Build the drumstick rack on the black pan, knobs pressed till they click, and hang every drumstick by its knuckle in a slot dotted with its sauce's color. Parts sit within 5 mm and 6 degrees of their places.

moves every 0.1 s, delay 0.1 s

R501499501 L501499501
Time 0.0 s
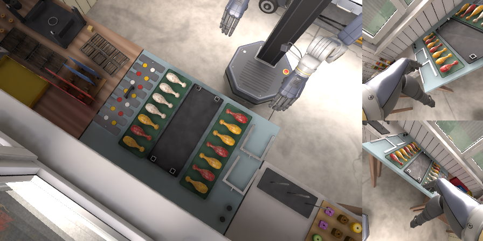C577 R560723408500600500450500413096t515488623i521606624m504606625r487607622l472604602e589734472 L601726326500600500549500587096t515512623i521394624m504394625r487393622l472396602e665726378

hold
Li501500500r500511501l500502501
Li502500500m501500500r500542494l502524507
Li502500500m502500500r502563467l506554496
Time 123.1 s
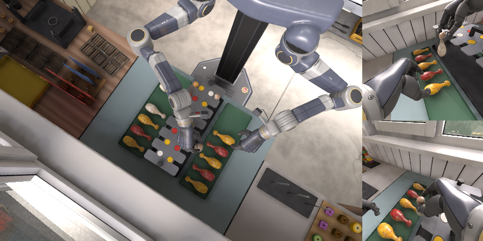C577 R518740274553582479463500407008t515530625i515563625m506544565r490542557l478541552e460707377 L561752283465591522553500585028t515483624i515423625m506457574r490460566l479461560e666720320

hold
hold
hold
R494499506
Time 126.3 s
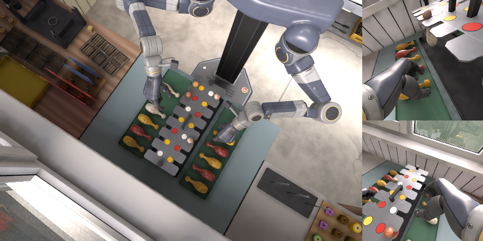C577 R481728326536591481452500412029t515516625i515577626m506544574r490541565l478539560e446697428 L543774294474595517553500585028t515483624i515423625m506457574r490460566l479461560e650730309

R501532534502502504500e504512531
R510539527502501502500e503516522
R515542522502501502500e503518516 Le499499499
R517543521501501502500e504521513
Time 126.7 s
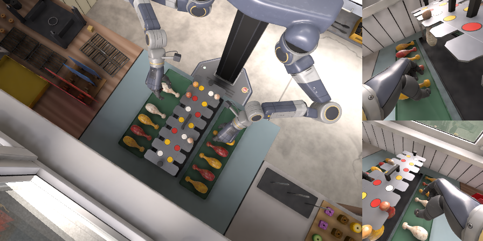C577 R485743336532593482450501413029t515516625i515577626m506544574r490540566l478539560e448704440 L543774294474595517553500585028t515483624i515423625m506457574r490460566l479461560e650730309

R517544521501501502500e505524511
R517544520501501502500e506527509
R515543515501501502500e506528504
R511540509501502503500e505528500
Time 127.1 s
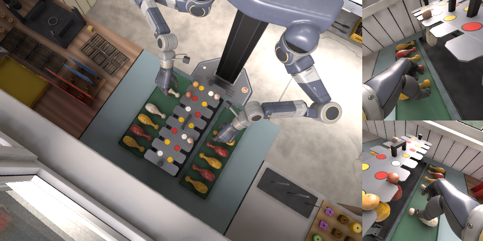C577 R492765345529594483448500414029t515516625i515577626m506544574r490540566l478539560e450716445 L543774294474595517553500585028t515483624i515423625m506457574r490460566l479461560e650730309

R507532504
R503522501501501502500
R501511501
R501503501
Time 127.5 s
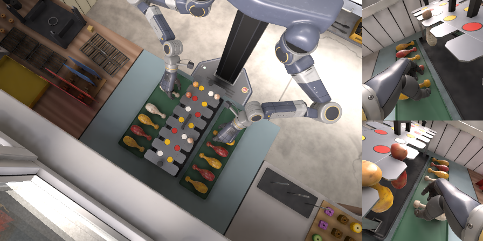C577 R493774345527595483447500415029t515516625i515577626m506544574r490540566l478539560e452724444 L543774294474595517553500585028t515483624i515423625m506457574r490460566l479461560e650730309

hold
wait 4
L501500500
R500500500
L501500500
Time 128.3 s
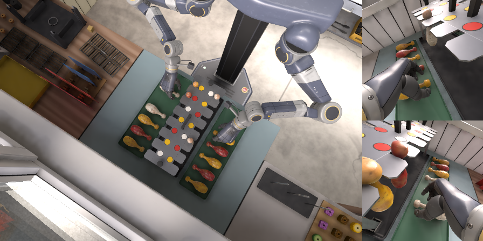C577 R493774345526595483447500415029t515516625i515577626m506544574r490540566l478539560e452724444 L543774294474595517553500585028t515483624i515423625m506457574r490460566l479461560e650730309

hold
hold
R501506501t500506500i500495500 L500506501t500496500i500504500
R502513502t500513500i500487500 L500512501500501500500t500488500i500511500
R501515502500501500500t500513500i500487500 L501514502i500511500
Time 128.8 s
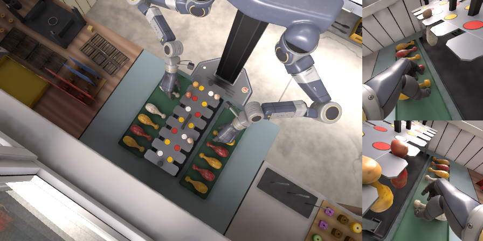C577 R493776345526595483447500415025t515519625i515574626m506544574r490540566l478539560e453727444 L543776294474595517553500585025t515481624i515425625m506457574r490460566l479461560e650732310

R501513502t500513499i501487499 L501512502499501500500t500489500i500512500
R501507501t500504499i500495499 L501507501t500493500i501508500
R501502501t501507498i501492498m500500498r500500498l501500498 Lt500497499i500504499m500500499r500500499l500499499
Rm500500497r500500497 Lt500495498i501505498m500500497r500500497l501500497
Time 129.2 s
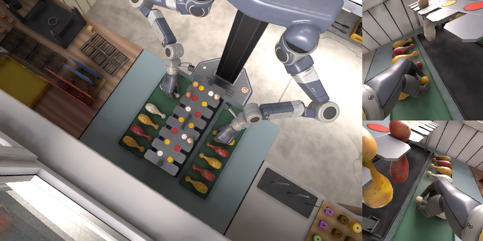C577 R494780345526595483446500416009t515529625i515564626m506544574r490540566l478539560e454729445 L543780294474595516554501584010t515471625i515435626m506457574r490460566l479461560e651734311

Rt500507498i501491498m500500497l501500497
Rm500500497r500500497 Lt500492498i501508498m500500497r500500497l501500497
R501499501t500507498i501492498m500500497r500500497l501500497 L500498501m500500497r500500497l500500497
R500490502m500500497 L501490500501500500500m500500497
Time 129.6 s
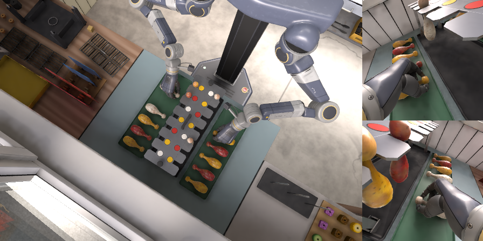C577 R494780346526595483446500416009t515530624i515563626m506544570r490540562l479539556e454729445 L543780294474595516554500584009t515470624i516436625m506456571r490460562l479461556e650734311

R498478502499500498500m500500497r500500497l500500498e495483502 L502480499501500501500m500500497r500500497l500500498
R497465502498500497500e493473505 L504468499502500503500e507482496
R496454503498500496500m500500497r500501498l500501498e494467508 L505458498502499504500m500500497r500499498l500499498e509477495
R495448504497500496500e496464511 L506451498502500504500e508477497
